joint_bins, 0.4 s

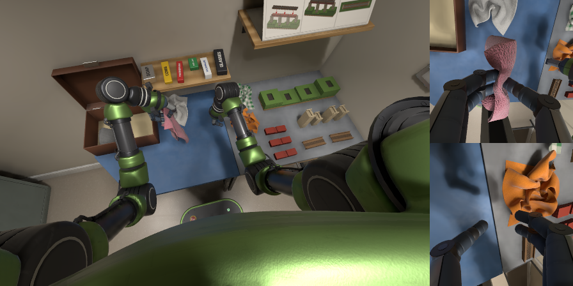R joints -6 11 95 20 -102 104, 529 -182 90, -1 -35 -94, -4 -94 35, 40, tips 0 -29 146, 12 28 147, -12 28 147. L joints -4 14 116 53 -108 120, 520 81 260, 10 -17 -98, -1 -98 17, 3, tips 0 9 142, 12 -10 144, -12 -10 144. Torso joints 686. Base. Camera 92 -14 869, 40 -10 -91, -24 -97 0

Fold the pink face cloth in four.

128 128 128 128 128 128 80 128 128 128 128 128 128 128 128 128 131 131 137 131 124 134 0 128 128 128 128 128 128 128 128 128 128 128 128 128
